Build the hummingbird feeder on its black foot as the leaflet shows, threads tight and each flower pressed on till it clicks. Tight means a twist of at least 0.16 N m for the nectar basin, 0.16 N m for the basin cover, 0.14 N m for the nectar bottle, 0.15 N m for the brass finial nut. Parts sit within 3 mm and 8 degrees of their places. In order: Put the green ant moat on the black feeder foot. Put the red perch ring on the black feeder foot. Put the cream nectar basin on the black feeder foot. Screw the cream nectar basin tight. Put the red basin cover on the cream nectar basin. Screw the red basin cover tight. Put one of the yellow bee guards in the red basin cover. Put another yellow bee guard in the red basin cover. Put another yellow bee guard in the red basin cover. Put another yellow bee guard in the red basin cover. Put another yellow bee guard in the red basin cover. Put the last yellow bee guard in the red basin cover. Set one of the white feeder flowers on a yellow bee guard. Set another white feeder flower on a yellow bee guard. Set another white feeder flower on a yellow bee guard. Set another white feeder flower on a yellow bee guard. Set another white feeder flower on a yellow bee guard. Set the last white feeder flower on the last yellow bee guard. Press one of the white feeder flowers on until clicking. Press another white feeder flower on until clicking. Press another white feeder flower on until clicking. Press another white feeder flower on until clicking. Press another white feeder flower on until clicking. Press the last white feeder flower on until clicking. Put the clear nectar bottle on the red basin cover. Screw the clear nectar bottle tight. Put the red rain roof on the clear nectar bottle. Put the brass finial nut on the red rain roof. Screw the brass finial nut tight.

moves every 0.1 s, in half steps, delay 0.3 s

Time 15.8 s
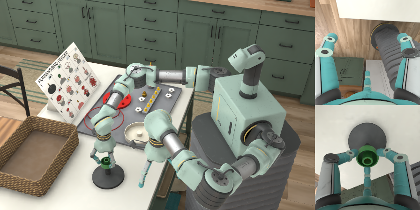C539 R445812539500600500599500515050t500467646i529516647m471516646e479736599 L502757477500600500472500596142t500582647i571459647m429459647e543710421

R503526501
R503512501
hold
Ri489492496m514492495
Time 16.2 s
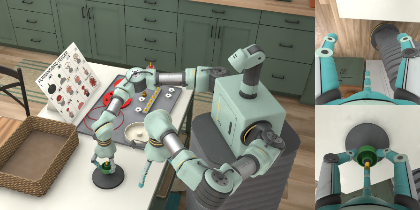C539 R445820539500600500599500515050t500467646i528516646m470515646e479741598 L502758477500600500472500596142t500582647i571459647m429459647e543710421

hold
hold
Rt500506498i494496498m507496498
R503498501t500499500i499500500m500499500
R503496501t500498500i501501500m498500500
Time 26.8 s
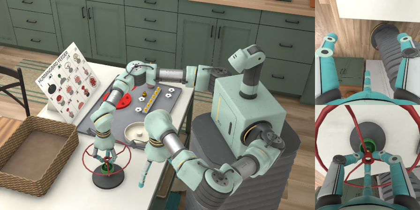C539 R446807539500600500591500541025t500481646i518511646m481511646e479733599 L502758477500600500472500596142t500582647i571459647m429459647e543710421

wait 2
R501504502501500502500
R499512503499500503500
R499518503
R501522502
R501526502
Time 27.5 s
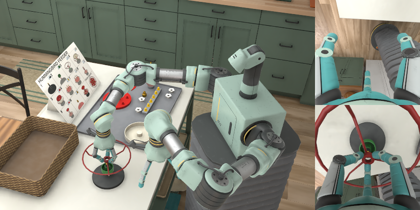C539 R445807539500600500591500541025t500481646i518511646m481511646e479733599 L502757477500600500472500596142t500582647i571459647m429459647e543710421

R503532501
R503530501
R503524501
R503516501
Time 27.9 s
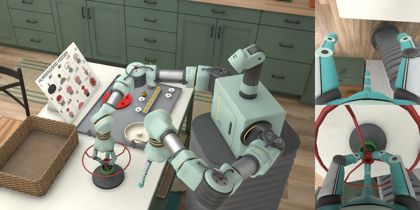C539 R445811539499600499591501541025t500481646i518511646m481511646e479735600 L502757477500600500472500596142t500582647i571459647m429459647e543710421

hold
hold
hold
R503498501t500505498i494497497m507496497
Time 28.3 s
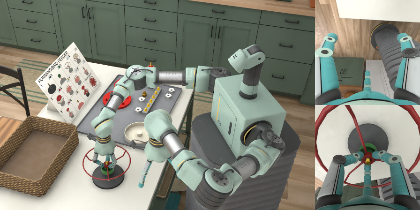C539 R445816539499600499591501541025t500481646i518511646m481511646e479738599 L502758477500600500472500596142t500582647i571459647m429459647e543710421

Rt500501500i499500500m501500500
R503496501t500498500i501501500m499501500
R503494501t500497500i502501500m498501500
R503482501t500496500i503502500m497502500
R503464503t500491500i507504500m493504500
R504436505t500491500i507504500m493504500
R509412514m495502500
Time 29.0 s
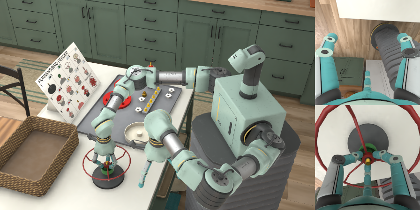C539 R445816539499600499591501541030t500478647i520512646m479512646e479738599 L502758477500600500472500596142t500582647i571459647m429459647e543710421

R519396536500496500500
R534394564500488500500
R551424599502480499500
R564462624502472499500
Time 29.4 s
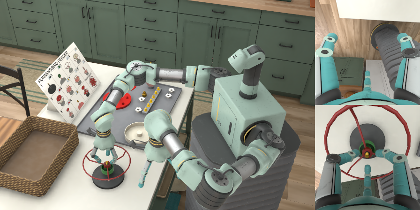C539 R445806540499600499591501541046t500469647i526516646m473516646e480733601 L502758477500600500472500596142t500582647i571459647m429459647e543710421

R569502639502466499500
R571522642499464498500
R573532644501462497500
R573534642501462497500
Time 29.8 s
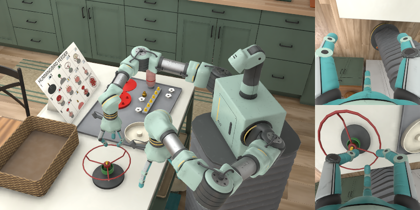C539 R453794556499600500586501552047t500469647i527516646m472516646e483724616 L502757477500600500472500596142t500582647i571459647m429459647e543710421

R575534641502462499500
R572538640500464500500
R570550634500466500500
R564568624501470497500
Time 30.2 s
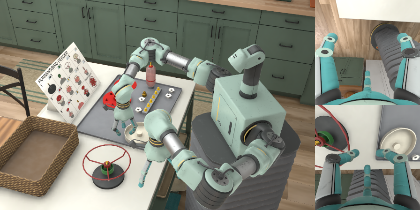C539 R465800579499600500573501569047t500469647i527516646m472516646e494726639 L502757477500600500472500596142t500582647i571459647m429459647e543710421

R552590596502478499500
R537604567e534538528
R522594537
R511570519
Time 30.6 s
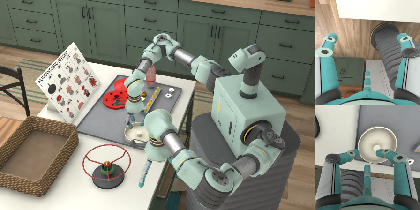C539 R476809601500600499558501581047t500469647i527516646m472516646e509730658 L502757478500600500472500596142t500582647i571459647m429459647e543710421

R506538506500500500500
R505516502
hold
hold
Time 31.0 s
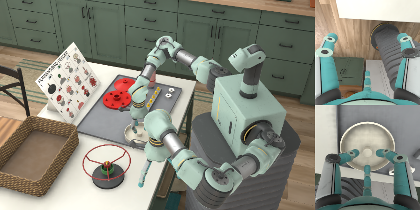C539 R479824608500600500555500583047t500469647i527516646m472516646e514736663 L502757477500600500472500596142t500582647i571459647m429459647e543710421

hold
hold
hold
hold
R502496495
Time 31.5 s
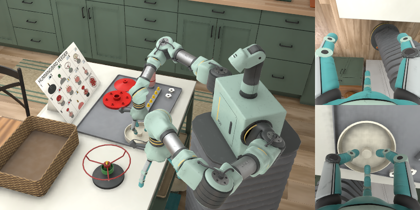C539 R479825608500600500555500583047t500469647i527516646m472516646e514737663 L502757478500600500472500596142t500582647i571459647m429459647e543710421

hold
hold
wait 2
R502502499
R502508499
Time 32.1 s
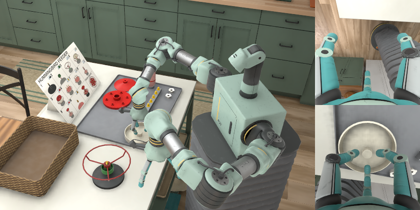C539 R479825608500600500555500583047t500469647i527516646m472516646e514737662 L502757477500600500472500596142t500582647i571459647m429459647e543710421

R502520499
R500528500
R500528500
R502522499
hold
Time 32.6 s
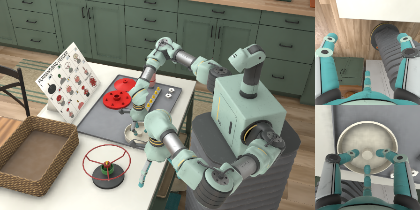C539 R479828608500600500555500583047t500469647i527516646m472516646e513737662 L502757477500600500472500596142t500582647i571459647m429459647e543710421

hold
hold
R502498499
hold
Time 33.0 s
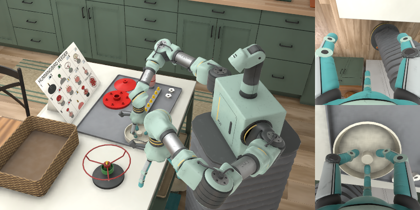C539 R479831608500600500555500583047t500469647i527516646m472516646e512739661 L502757478500600500472500596142t500582647i571459647m429459647e543710421

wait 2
Rt500504500i497498500m504498500
Rt500512500i491494500m510494500
Rm510494500
Rt500501500i499499500m502499500
Rt500505498i493496497m508496497
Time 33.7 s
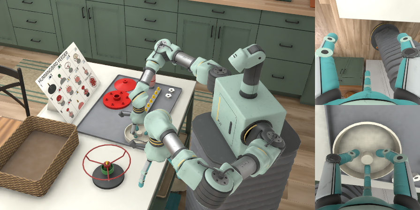C539 R479832608500600500555500583043t500471647i526515646m474515647e512739661 L502757477500600500472500596142t500582647i571459647m429459647e543710421

Rt500509495i488493494m512493493
R501494497t500511496i488493495m512493494
R501480497t500507498i492496498m508495497
R500460494t500508497i491495496m510495496
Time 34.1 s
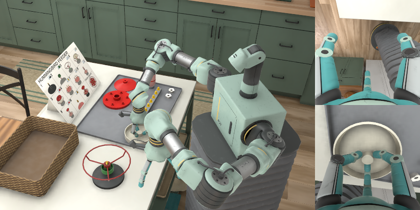C539 R479832608500600500555500583027t500479646i519511645m481511646e512739661 L502757477500600500472500596142t500582647i571459647m429459647e543710421

R497424486t500509497i489493495m512493495
R494388477t500509496i488493494
R488360468t500511495i486492493m514492493
R486346461502496499500t500513494i484491491m515491491e487436488
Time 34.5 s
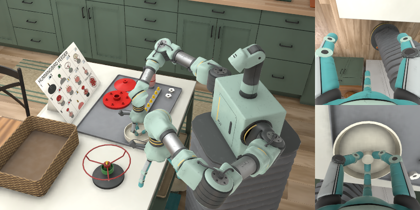C539 R479828608500600500556500583025t500480646i518511646m482510646e512739661 L502757478500600500472500596142t500582647i571459647m429459647e543710421

R479348448502482499500t500514494i483490491m517490491
R472360434502464499500t500513494
R463400416500436500500
R456442403500412500500
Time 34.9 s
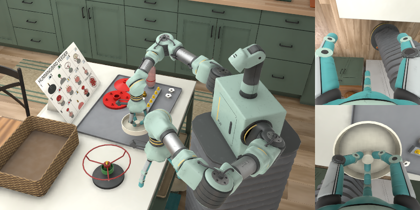C539 R476807603499600500555501584024t500480646i518510645m483510646e513732662 L502757478500600500472500596142t500582647i571459647m429459647e543710421

R454480396500398500500
R453500394500392500500
R454508396500390500500
R456512397500388500500
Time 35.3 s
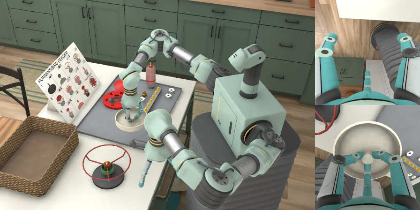C539 R470791589500600500521500598024t500480646i518510645m483510646e505721653 L502757477500600500472500596142t500582647i571459647m429459647e543710421

R454512397500388500500
R454512397500390500500
R454512397498390501500
R454510397498390501500
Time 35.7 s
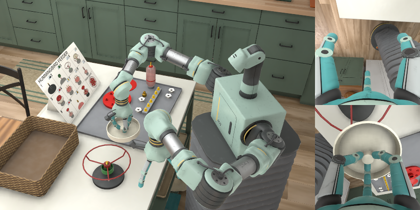C539 R462793572500600500460500591024t500480646i518510645m483510646e493718636 L502758477500600500472500596142t500582647i571459647m429459647e543710421

R455512399498390501500
R456514401499392503500
R461524410499404503500
R468534424498422501500
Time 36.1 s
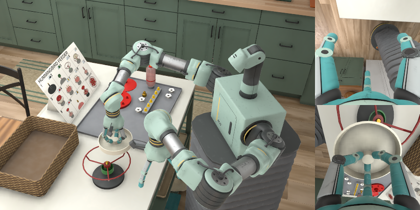C539 R453796555501600500414500550024t500480646i518510645m483510646e485718619 L502757477500600500472500596142t500582647i571459647m429459647e543710421

R480540450500450500500
R489542474
R497530492
hold
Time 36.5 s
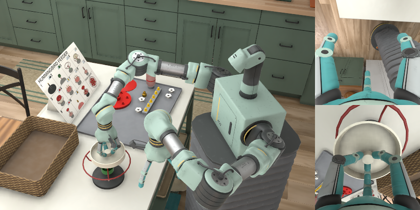C539 R447800541500600500400500500024t500480646i518510645m483510646e481721602 L502758477500600500472500596142t500582647i571459647m429459647e543710421

R503502501499500503500
hold
hold
hold
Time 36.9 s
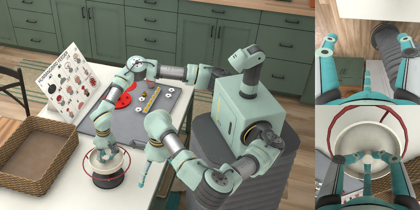C539 R445805539500600500400501494024t500480646i518510645m483510646e480725597 L502757477500600500472500596142t500582647i571459647m429459647e543710421

R503498503498500501500i482491490m516491491
R503502503496500499500
R504508505494500500500
R503512503494500500500
R503512503
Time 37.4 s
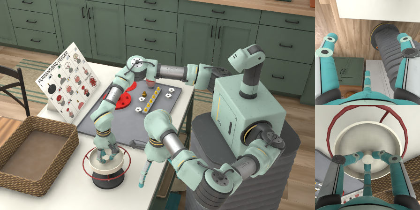C539 R446805539500600500400500494024t500480646i518510645m483510646e480725597 L502757477500600500472500596142t500582647i571459647m429459647e543710421

R503510501
hold
hold
hold
